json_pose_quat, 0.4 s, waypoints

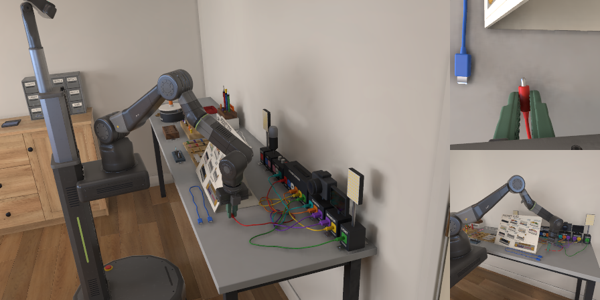R 408 -503 836, 0 22 -98, 100 1 0, 11. Base. Camera -18 -1761 1619, 29 88 -37, 94 -34 -7
{"arm": {"position": [0.408, -0.503, 0.836], "rotation": [0.075, -0.701, -0.705, -0.078], "gripper": 0.011}, "base": [0.000, 0.000, 0.000]}

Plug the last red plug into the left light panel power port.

{"arm": {"position": [0.495, -0.506, 0.884], "rotation": [0.061, -0.786, -0.610, -0.080], "gripper": 0.000}}
